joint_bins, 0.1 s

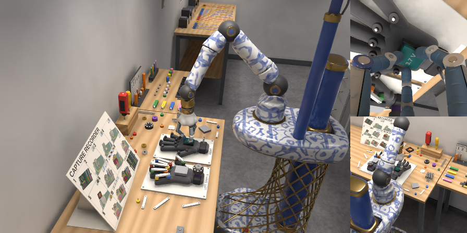R joints 5 40 26 115 -25 33 -142, 441 123 74, -7 3 -100, -100 1 7, 26, tips 0 -17 143, 22 8 145, -22 8 145. Torso joints 590. Base. Camera 294 1400 1013, 14 -83 -54, -98 -18 3

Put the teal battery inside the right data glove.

128 128 128 128 128 128 128 21 128 127 128 130 128 128 127 128 128 128 128 128 128
